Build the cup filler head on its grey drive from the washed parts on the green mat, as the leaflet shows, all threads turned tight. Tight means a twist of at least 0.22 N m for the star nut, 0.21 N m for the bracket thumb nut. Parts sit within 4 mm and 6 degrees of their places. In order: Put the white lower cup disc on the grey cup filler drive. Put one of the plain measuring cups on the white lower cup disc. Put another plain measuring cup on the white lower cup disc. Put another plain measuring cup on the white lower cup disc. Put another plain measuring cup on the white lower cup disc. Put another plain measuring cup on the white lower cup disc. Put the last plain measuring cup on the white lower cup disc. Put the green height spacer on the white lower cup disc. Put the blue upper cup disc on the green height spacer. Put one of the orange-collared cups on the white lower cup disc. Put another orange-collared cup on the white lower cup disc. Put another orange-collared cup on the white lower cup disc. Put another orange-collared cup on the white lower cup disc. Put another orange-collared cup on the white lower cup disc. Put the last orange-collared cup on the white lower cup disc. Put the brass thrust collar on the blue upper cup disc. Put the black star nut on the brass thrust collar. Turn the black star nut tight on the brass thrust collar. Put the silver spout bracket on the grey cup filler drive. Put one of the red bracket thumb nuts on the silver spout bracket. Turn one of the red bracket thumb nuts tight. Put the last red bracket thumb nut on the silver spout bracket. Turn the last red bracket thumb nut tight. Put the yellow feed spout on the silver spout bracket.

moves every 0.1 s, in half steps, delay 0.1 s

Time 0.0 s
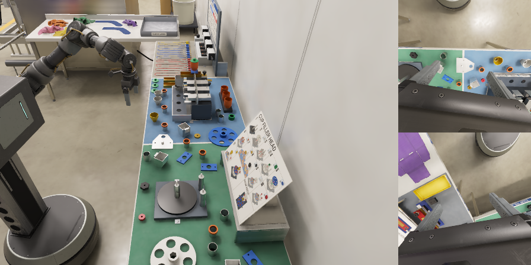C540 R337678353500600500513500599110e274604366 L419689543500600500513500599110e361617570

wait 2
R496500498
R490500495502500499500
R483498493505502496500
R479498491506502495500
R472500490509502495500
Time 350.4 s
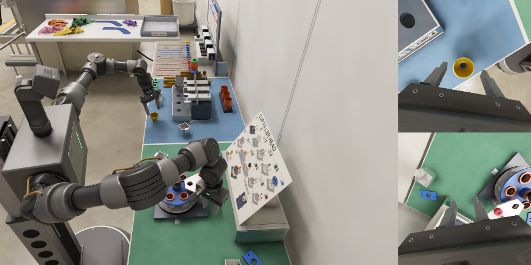C540 R516715397500600500419500558037e468634359 L434751598520597483435500424078e364668593

L502542499e504524502
L500524497
L499508498
hold
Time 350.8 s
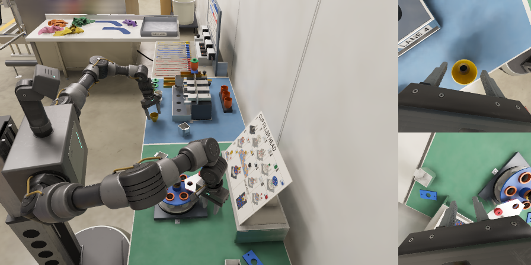C540 R516715397500600500419500558037e468634359 L435756598520596483435500424078e364671593

L500500500500500500460
L500500500500500500460
L500500500500500500460
L500500500500500500460
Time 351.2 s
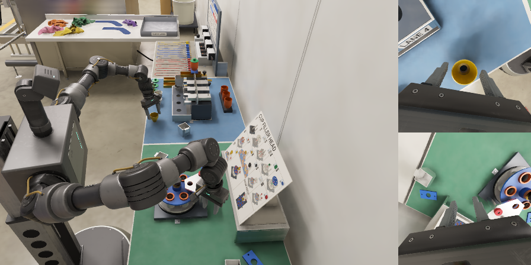C540 R516715397500600500419500558037e468634359 L435757598520596483435500424060e364671593

L500498500500500500460
L500500500500500500490
L500500500500500500490
L500500500500500500490
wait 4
L499472498
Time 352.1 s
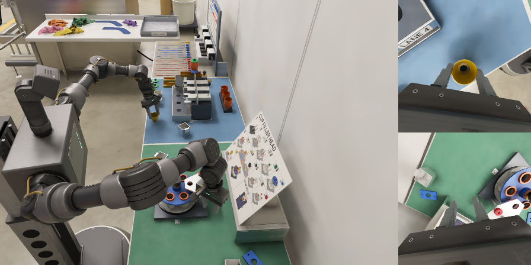C540 R516715397500600500419500558037e468634359 L435757598520596483435500424054e364671593

L500444497
L506416482500498500500
L514406461500496500500
L529428427501492502500
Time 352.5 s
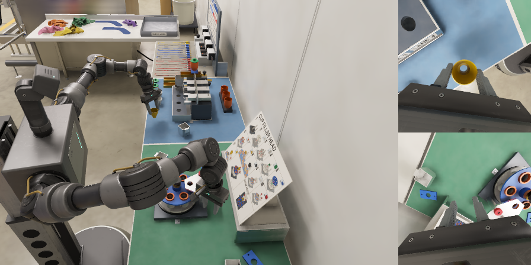C540 R516715397500600500419500558037e468634359 L436742594521596483436501423054e363666593

L541460398500488503500
L548480381498486501500e542478490
L548484381499486498500e549476486
L547484380499486498500e561474482
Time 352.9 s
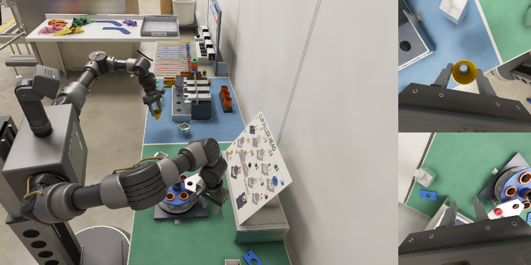C540 R516715397500600500419500558037e468634359 L445736573521597486443500417054e370662591

L547484377499486498500
L548484379498484501500
L548484379498486501500
L548484379499486498500
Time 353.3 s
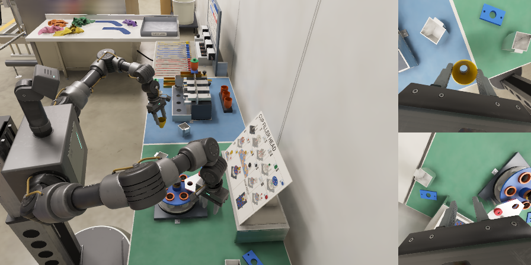C540 R516715397500600500419500558037e468634359 L455732548523597488453500412054e386657585

L547486380499486498500e592470447
L547484380500484500500e597464434
L548482381500484500500
L548484381500486500500
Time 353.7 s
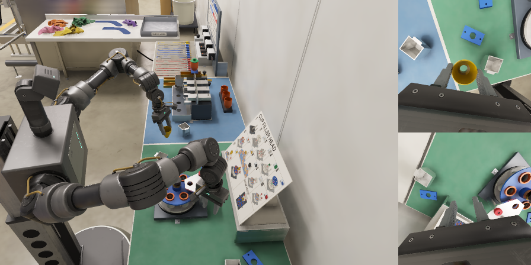C540 R516715397500600500419500558037e468634359 L463730527524597490461500408054e401652576

L548484381499486498500
L547484380499486498500
L547484380500486500500e580478396
L548484379500486500500e573478389
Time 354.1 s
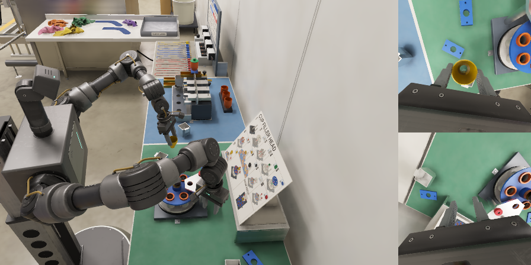C540 R516715397500600500419500558037e468634359 L475726500525597493472500404054e424646553

L547484380500486500500e563482387
L547484380499486498500e552478380
L545484381499486498500e540470372
L547484383499486498500e533476368
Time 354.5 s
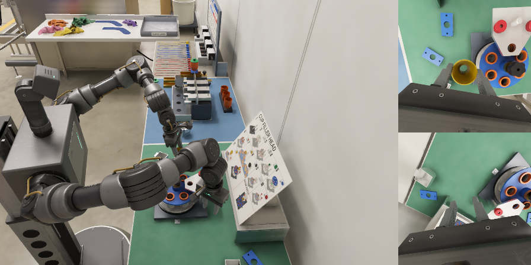C540 R516715397500600500419500558037e468634359 L483724478525597495480500402054e433643535

L548484381502484499500
L548486381502484499500
L543492388499486498500
L530508418499492498500
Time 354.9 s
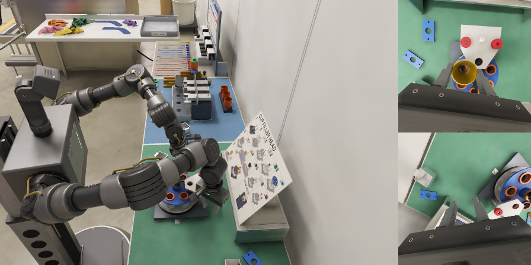C540 R516715397500600500419500558037e468634359 L493721454525597498491500400054e439641507

L517524456499496498500
L508522485
L503510497
hold
